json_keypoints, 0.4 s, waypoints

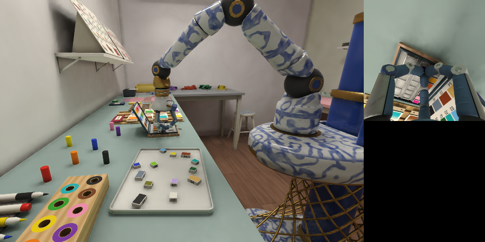R 554 -125 24, 0 0 -100, 100 5 0, 5, tips 0 -11 131, 9 5 131, -9 5 131. Base. Camera 503 592 277, -4 -96 -29, -100 4 0
{"arm": {"points": [553.8, -124.4, 144.1, 541.8, -125.4, 24.1, 566.5, -124.1, 24.1], "thumb": [0.0, -10.8, 131.2], "index": [8.9, 5.2, 130.8], "middle": [-8.6, 4.8, 131.0]}, "base": [0.0, 0.0, 0.000]}

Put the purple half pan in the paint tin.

{"arm": {"points": [554.4, -124.2, 137.3, 544.8, -125.0, 17.3, 564.7, -124.0, 17.3], "thumb": [0.0, -7.8, 130.3], "index": [4.9, 3.0, 129.8], "middle": [-5.6, 2.8, 129.0]}, "base": [-0.1, 0.1, 0.000]}
